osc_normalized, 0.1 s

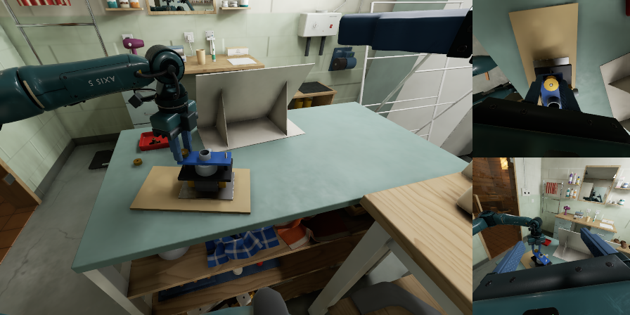R 361 -93 438, 63 78 -7, 75 -58 32, 110. L 497 204 132, 0 0 -100, 97 -24 0, 34. Base. Camera 114 12 437, 77 11 -62, 14 -99 0

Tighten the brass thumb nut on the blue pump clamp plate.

[0.000, 0.000, 0.000, 0.000, 0.000, 0.000, -1.00, 0.002, -0.003, -0.001, 0.001, 0.001, 0.357, 0.39, 0.000, 0.000, 0.000]
